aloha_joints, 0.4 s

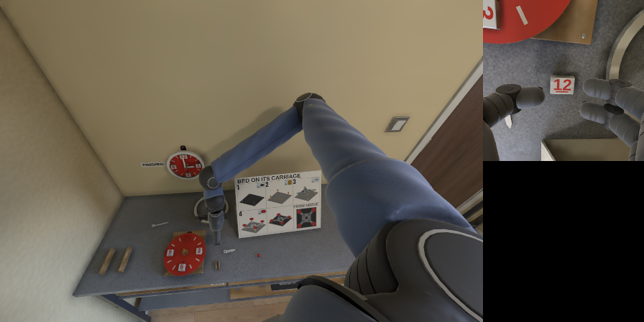R joints 88 38 -119 122 -62 -22 -167, 572 -161 37, 8 2 -100, 92 -38 7, 41, tips 0 -33 158, 15 31 160, -15 31 160. Torso joints 792. Base. Camera 131 -48 838, 67 -38 -63, -49 -87 0
[1.531, 0.659, -2.084, 2.136, -1.087, -0.388, -2.916, 0.27, 0.000, -0.033, 0.158, 0.015, 0.031, 0.160, -0.015, 0.031, 0.160, 0.792, 0.000, 0.000, 0.000]

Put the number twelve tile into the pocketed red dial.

[1.504, 0.663, -2.088, 2.116, -1.058, -0.408, -2.956, 0.27, 0.000, -0.032, 0.158, 0.015, 0.030, 0.160, -0.015, 0.030, 0.160, 0.792, 0.000, 0.000, 0.000]
